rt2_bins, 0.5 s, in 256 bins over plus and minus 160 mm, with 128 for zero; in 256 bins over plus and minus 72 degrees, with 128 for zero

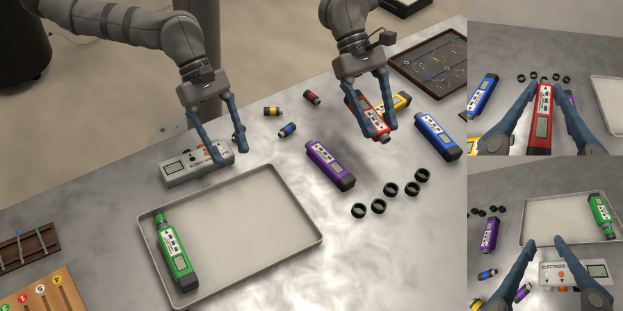R 692 37 880, 67 32 -67, 43 -90 0, 42. L 686 345 911, 78 22 -59, 27 -96 0, 34. Camera 1248 -18 1566, -62 7 -78, 11 99 0

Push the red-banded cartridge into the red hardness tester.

0 51 201 126 127 130 132 169 128 145 144 127 131 119 255
